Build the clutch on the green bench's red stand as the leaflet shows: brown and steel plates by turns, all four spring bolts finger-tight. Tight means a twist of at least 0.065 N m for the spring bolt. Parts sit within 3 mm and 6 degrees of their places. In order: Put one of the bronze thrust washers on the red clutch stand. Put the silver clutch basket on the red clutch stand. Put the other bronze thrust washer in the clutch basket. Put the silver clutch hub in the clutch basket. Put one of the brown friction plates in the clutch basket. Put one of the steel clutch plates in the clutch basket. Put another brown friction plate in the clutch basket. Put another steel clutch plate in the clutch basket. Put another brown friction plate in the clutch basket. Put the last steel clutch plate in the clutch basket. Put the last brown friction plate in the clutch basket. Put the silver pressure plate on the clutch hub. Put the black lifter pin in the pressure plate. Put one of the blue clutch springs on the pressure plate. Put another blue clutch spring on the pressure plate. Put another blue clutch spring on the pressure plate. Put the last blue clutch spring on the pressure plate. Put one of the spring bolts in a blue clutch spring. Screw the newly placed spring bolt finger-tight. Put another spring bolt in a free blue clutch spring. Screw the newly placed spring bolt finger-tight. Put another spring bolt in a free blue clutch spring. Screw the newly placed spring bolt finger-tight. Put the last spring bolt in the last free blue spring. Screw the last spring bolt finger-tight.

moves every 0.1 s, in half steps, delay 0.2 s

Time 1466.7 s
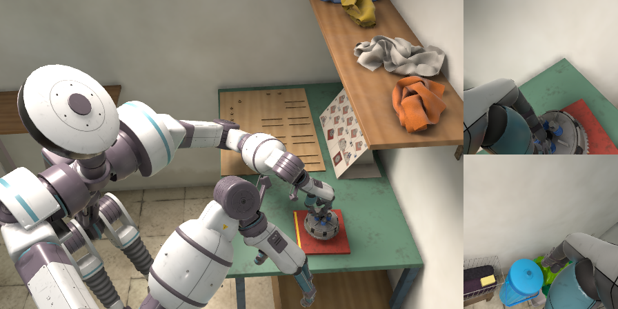C544 R520721378501600500575499434119t521486652i530630654m506630655e425723328 L564804489500600499400500493000t521456653i524429654m509446591e479787581

Lt501490497i502509497m500500498
Lt501489497i502510497m500500498
Lt501488497i501511497
Lt501487496m500500498
Lt502486496i502512496
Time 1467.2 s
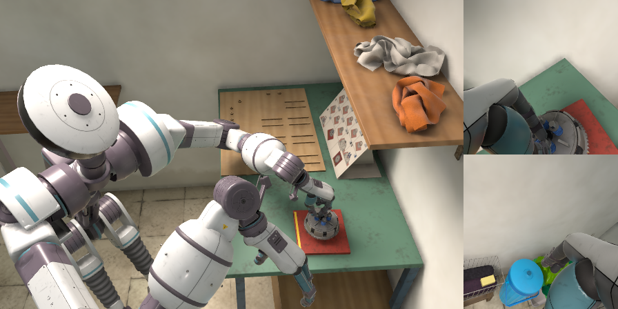C544 R520721378501600500575499434119t521486652i530630654m506630655e425723328 L564804489500600499400500492000t521456653i525430655m509446587e479787581

Lt502485495i502513495
hold
Lt502483495i502515495m500499499
Lt502482494i503515494
hold
Lt502481493i503517493m500500499
Lt503480493i503518493m500500498
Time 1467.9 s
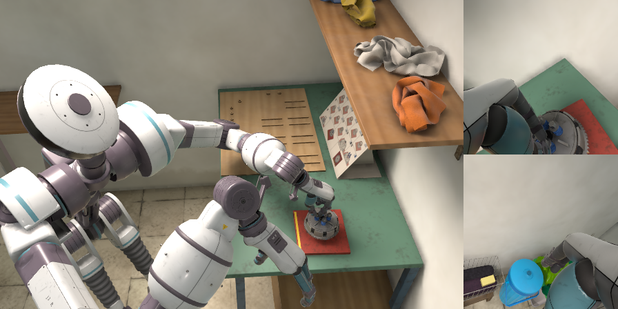C544 R520721378501600500575499434119t521486652i530630654m506630655e425723328 L564804489501600499400500492000t521455653i524430655m509445585e479787581

Lt503479493i503519493
Lt503478492i503520492
hold
Lt503476491i504522491m500500499
hold
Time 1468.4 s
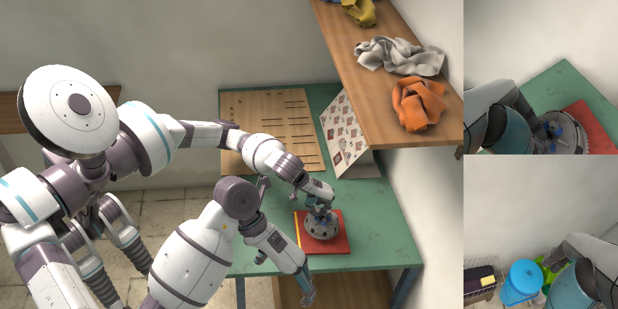C544 R520721378501600500575499434119t521486652i530630654m506630655e425723328 L564804489501600499400500492000t521454653i524430655m509445583e479787581

Lt504475490i504523490m500500498
L501502498500502500500
L501500498500510500500t504473489i504525489
L500500500500520500500
L500502500500526500500t505472488i504527488m500500499
L500502500500528500500
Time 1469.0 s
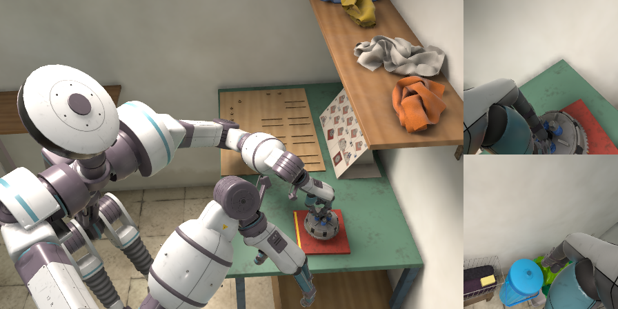C544 R520721378501600500575499434119t521486652i530630654m506630655e425723328 L565804489501600499400501497000t521453653i530431655m509445581e478787581

L504500502500528500500t508474489i497521489m500499499
L505502507500526500500t510473489i502525487m500499499
L504502509500516500500
hold
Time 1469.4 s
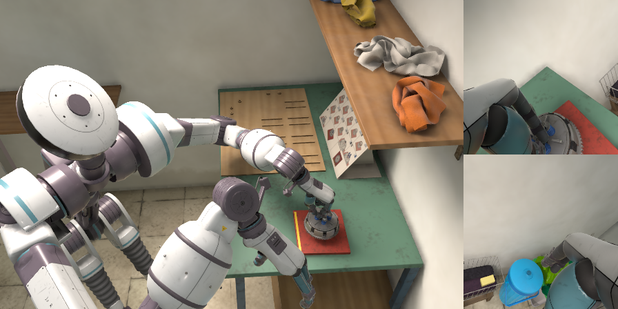C544 R520721377501600500575499434119t521486652i530630654m506630655e425723328 L564804487501600498401501517000t514452651i526435653m509444580e476785584

hold
L504502509
hold
L501500503500500500500
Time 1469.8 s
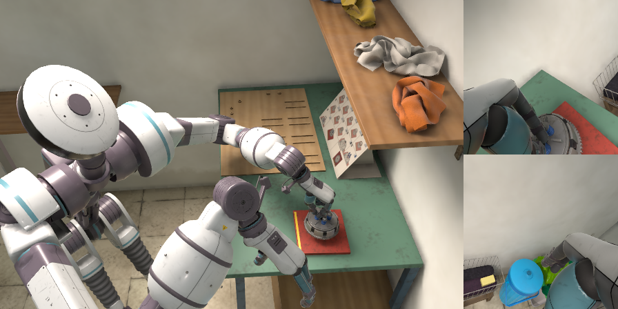C544 R520721378501600500575499434119t521486652i530630654m506630655e425723328 L564804488501600497402501522000t514452652i526435654m509444579e474785586

hold
hold
hold
L500500500500500500500
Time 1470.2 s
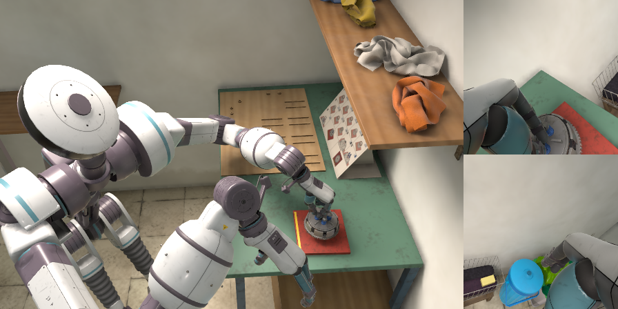C544 R520721378501600500575499434119t521486652i530630654m506630655e425723328 L564804488500600496402501522000t514452652i526434654m509444579e474785586

hold
hold
hold
L500500500500500500500
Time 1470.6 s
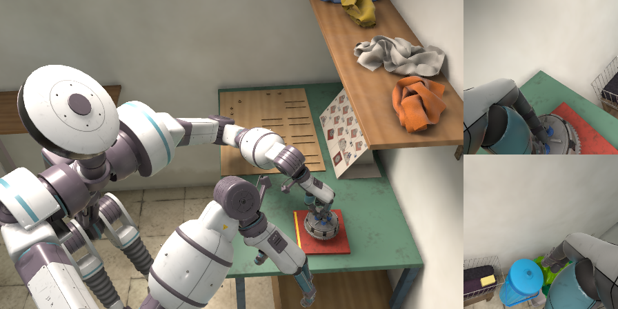C544 R520721378501600500575499434119t521486652i530630654m506630655e425723328 L564804487500600495402501522000t514452651i526434654m509444579e474786586

hold
hold
hold
hold
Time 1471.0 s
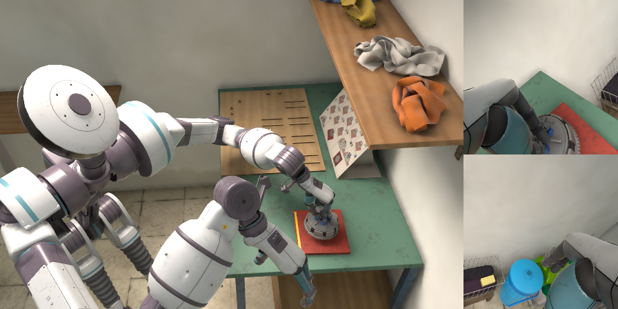C544 R520721378501600500575499434119t521486652i530630654m506630655e425723328 L564804487500600495403502522000t514452651i526434654m509444579e474786586

Lt510475490i504523489
Lt508486496i501511495m500501505
Lt507501500i499496500m500500507
Lt507508501i499490501m500501512
Lt503509502i498489502m500501509
Lt501509502i498490502
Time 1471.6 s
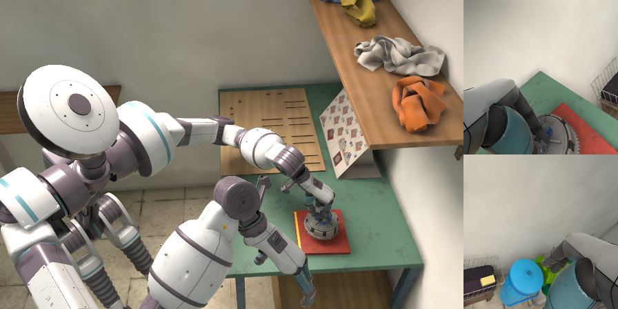C544 R520721378501600500575499434119t521486652i530630654m506630655e425723328 L564804487500600495403501522000t520452652i525433653m509445585e474786585

L503500504502500501500i499491501
L505498507504498500500t500501500i499492501
L506496510507498499500t500501500i499492501
L503490506i499497500
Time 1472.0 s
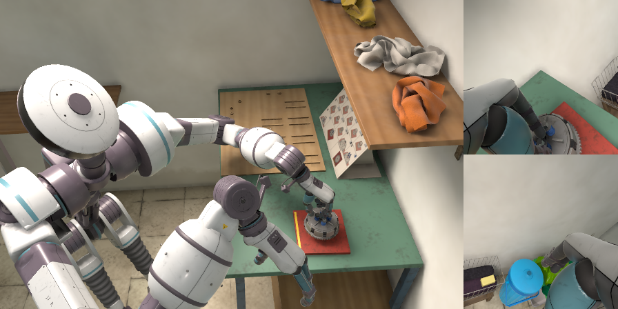C544 R520721378501600500575499434119t521486652i530630654m506630655e425723328 L564804488500600496402501522007t522462654i523423655m509446592e474785586

L501484503t499502500i500501500
L500480500i500503500
L500484500
hold
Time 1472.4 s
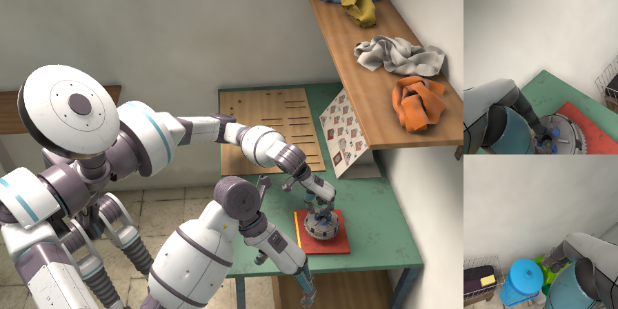C544 R520721378501600500575499434119t521486652i530630654m506630655e425723328 L565801489501600499402501521010t522463654i523418655m509446592e476783586

L500498500
hold
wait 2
L501504498500510500500t500498500i500502500
L501508498500522500500
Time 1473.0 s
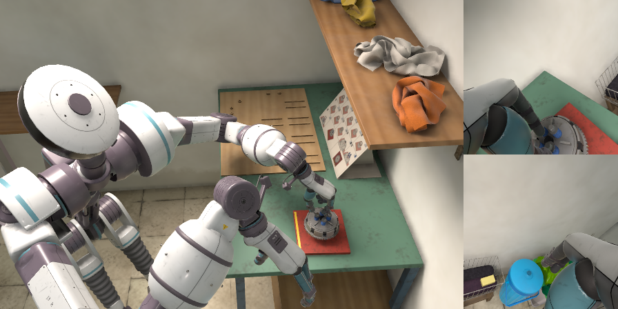C544 R520721378501600500575499434119t521486652i530630654m506630655e425723328 L565800489501600499402501521009t521463654i523420655m509446592e476783586

L501510498500526500500
L500510500500524500500
L500512500500516500500
L500512500
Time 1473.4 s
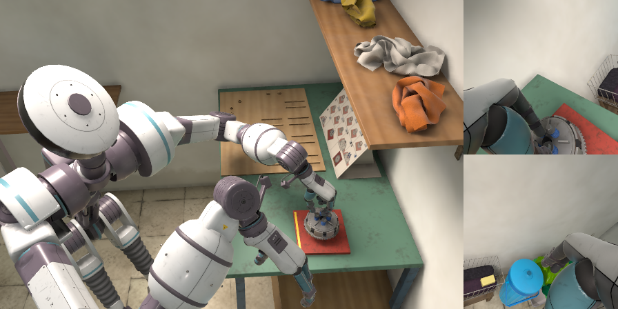C544 R520721378501600500575499434119t521486652i530630654m506630655e425723328 L565801489501600499405501533007t521461654i523422656m509446592e475782587

L500512500
L500510500
hold
Li500500499
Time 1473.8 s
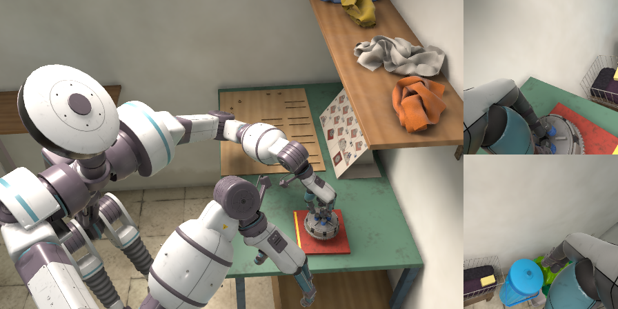C544 R520721378501600500575499434119t521486652i530630654m506630655e425723328 L565803489501600499408501539006t521461654i523423655m509446592e474782588

Lt500498500i501504500
Lt500494500i501506500
hold
Lt500494500i501506500
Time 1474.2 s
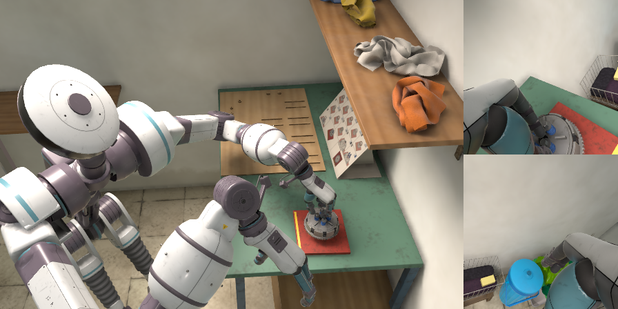C544 R520721378501600500575499434119t521486652i530630654m506630655e425723328 L565804489501600499408501539006t521461654i524424655m509446592e474782588

Lt501494498i501506498
Lt501493498i501507498m500500498
Lt501491497i501508497
Lt501490498i501508498m500500497
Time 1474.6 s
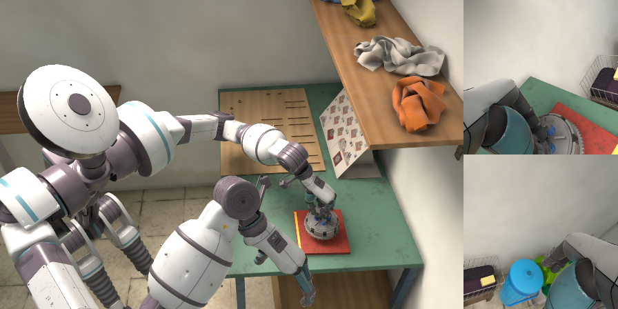C544 R520721378501600500575499434119t521486652i530630654m506630655e425723328 L565804489501600499408501539000t521457654i524429655m509446592e474782588

Lt501489497i501509497m500500496
Lt501488497i501510497m500500496
Li502511497m500500496
Lt502487496i502512496m500500496
Lt502486496m500500496
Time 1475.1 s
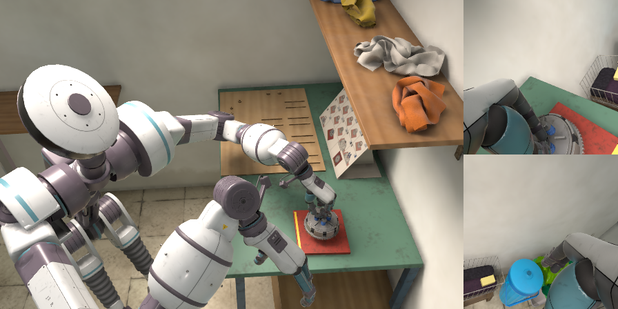C544 R520721378501600500575499434119t521486652i530630654m506630655e425723328 L565804489501600499408501539000t521456654i524430655m509446587e474782588

Lt502485495i502513495
Lt502484495i502514495m500499497
Lt502483494m500499497
Li503515495
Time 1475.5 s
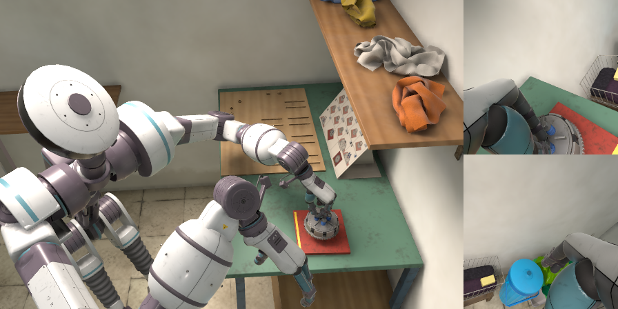C544 R520721378501600500575499434119t521486652i530630654m506630655e425723328 L565804489501600499408501539000t521456654i524431655m509446583e474782588

hold
hold
Lt502482494i502517494m500500499
Lt502479493i502520492
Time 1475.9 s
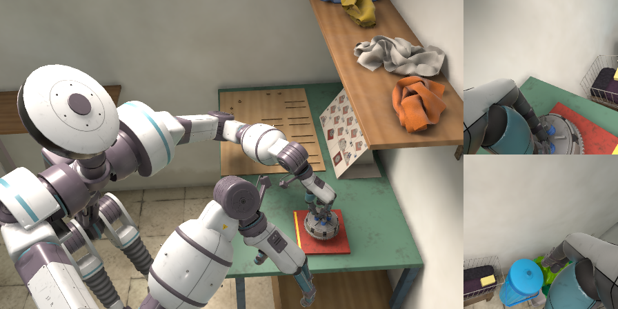C544 R520721378501600500575499434119t521486652i530630654m506630655e425723328 L565804489501600499408501539000t521455653i525430655m509445580e474782588

Lt503478493i503520492
Lt503479493
Lt503482494i503516494
Lt503479493i504519493
Lt503476491i504522491
Lt503473490i504525490
Lt503473489i503525489
Lt504472489i505526489
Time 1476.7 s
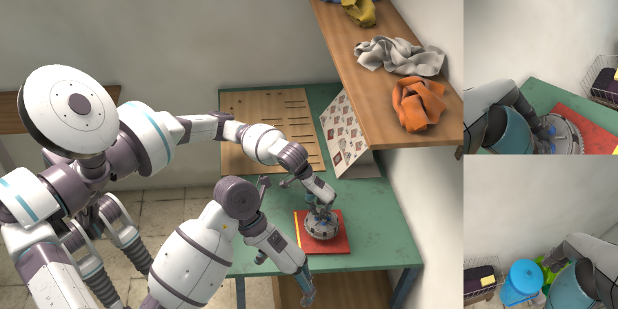C544 R520721378501600500575499434119t521486652i530630654m506630655e425723328 L565804489501600499408501539000t522455654i526431655m509445579e474782588

L500502500499502502500t504471488i505527488
L500502500499512502500t504470488
L501502498500522500500i506528487
L501502498500526500500t505469487i505529486
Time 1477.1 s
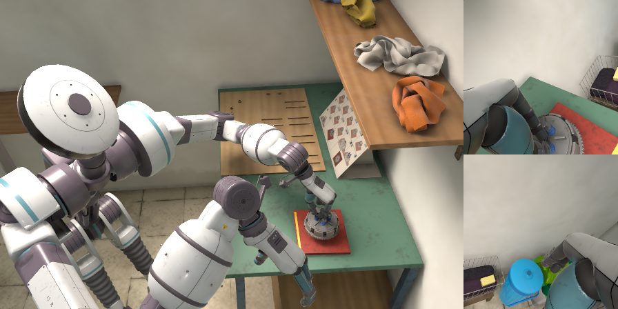C544 R520721378501600500575499434119t521486652i530630654m506630655e425723328 L565804489500600499408501540000t521455653i525431655m509445579e474782588

L501502498500526500500
L501502498500526500500t505467486i506530486
L501502498500526500500
L501502498499518502500
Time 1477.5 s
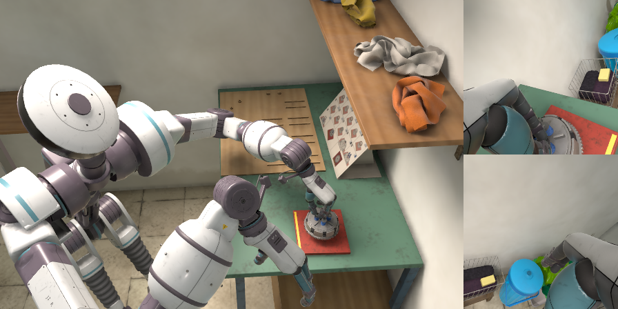C544 R520721378501600500575499434119t521486652i530630654m506630655e425723328 L565804488501600499417501555000t523455654i525431655m509445579e473780590

hold
Lt501467486
hold
L499502497500502500500
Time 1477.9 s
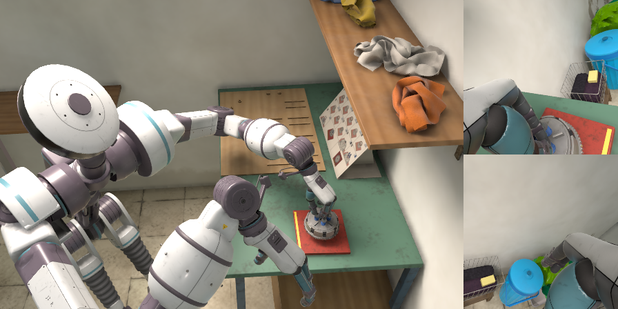C544 R520721378501600500575499434119t521486652i530630654m506630655e425723328 L565804489500600499422501563000t524455654i524431655m509445579e474778591

L499502497500510500500
L501502498500518500500
L501502498500514500500
hold
L500502500500502500500
